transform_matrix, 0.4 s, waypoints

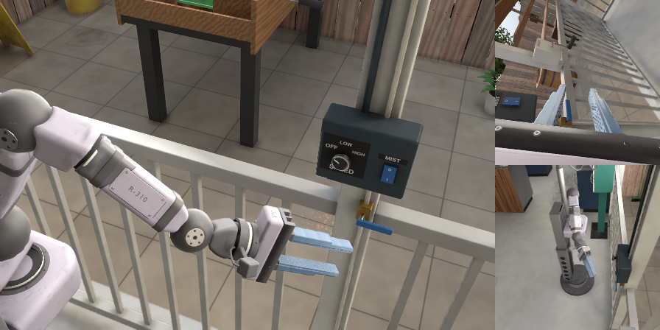R 268 -581 1099, 46 -81 -37, -34 22 -91, 46. Camera -334 -663 1838, 69 30 -66, 41 -91 1
matrix: -0.819 -0.338 0.465 0.268 -0.549 0.222 -0.806 -0.581 0.169 -0.915 -0.368 1.099; gripper: 0.046

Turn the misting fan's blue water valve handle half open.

matrix: -0.617 -0.134 0.775 0.336 -0.785 0.047 -0.617 -0.626 0.046 -0.990 -0.134 1.065
